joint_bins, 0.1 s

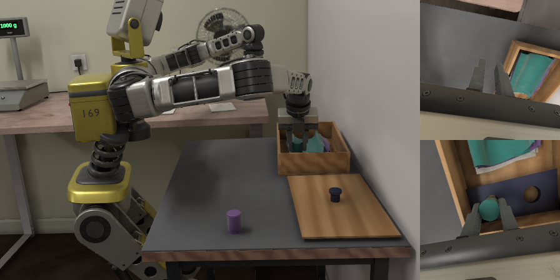R joints 101 27 -109 86 -72 61 -22, 507 -54 77, 7 30 -95, 97 -25 0, 30. L joints 95 50 -78 99 96 -105 -54, 448 241 183, 0 0 -100, 97 -24 0, 18. Torso joints 337. Base. Camera 134 -1260 491, 9 95 -29, 99 -11 -7

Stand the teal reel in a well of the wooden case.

125 128 127 128 126 126 128 49 128 128 128 128 128 128 128 41 128 128 128 128
